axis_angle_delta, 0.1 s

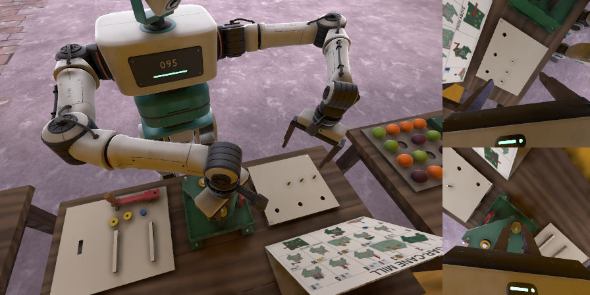R 522 28 204, 0 1 -100, 45 -90 0, 29. L 426 371 189, 0 0 -100, -85 -53 0, 128. Base. Camera 688 -46 760, -54 22 -81, 35 94 2

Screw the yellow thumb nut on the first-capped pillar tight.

right position: 0.1 -0.1 0.0; rotation: 0.00 0.00 -1.00 27.5; gripper: 0.0
left position: 0.0 0.0 0.0
base: 0.0 0.0 0.0
